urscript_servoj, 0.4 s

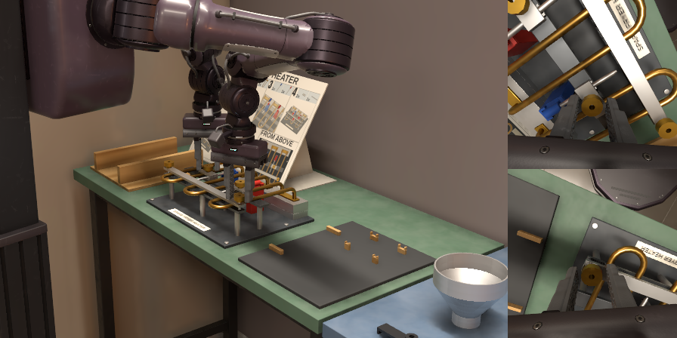R joints 78 47 -103 119 -75 -18 143, 356 -166 104, 0 0 -100, -30 95 0, 33. L joints 104 5 -134 93 -47 12 -140, 451 28 101, 0 0 -100, -67 75 0, 32. Torso joints 794. Base. Camera -755 -1248 702, 69 65 -33, 68 -73 0
servoj([1.3631, 0.8241, -1.7970, 2.0743, -1.3016, -0.3071, 2.4892]) # right
rq_move(178) # right
servoj([1.8135, 0.0797, -2.3356, 1.6295, -0.8153, 0.2019, -2.4511]) # left
rq_move(181) # left
set_torso([0.794])
set_base([0.000, 0.000, 0.0000])

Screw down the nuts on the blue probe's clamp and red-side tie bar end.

servoj([1.3788, 0.8249, -1.8140, 2.0748, -1.2915, -0.2986, 2.2690]) # right
servoj([1.7573, 0.1238, -2.2559, 1.6095, -0.9026, 0.1628, -2.2892]) # left
rq_move(165) # left
set_base([0.000, 0.000, 0.0003])
